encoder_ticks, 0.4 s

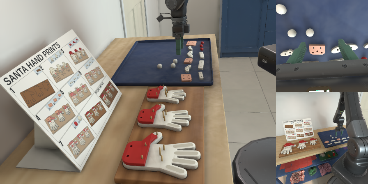R joints 36 50 89 1 41 -9, 427 -341 61, 1 0 -100, -45 -89 -1, 77. Torso joints 455. Base. Camera 837 841 497, -14 -88 -46, -97 21 -10
2453,2617,3062,2054,2511,1945,77,455,0,0,2048

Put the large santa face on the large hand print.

2578,2642,3009,2052,2540,1832,77,455,0,0,2048
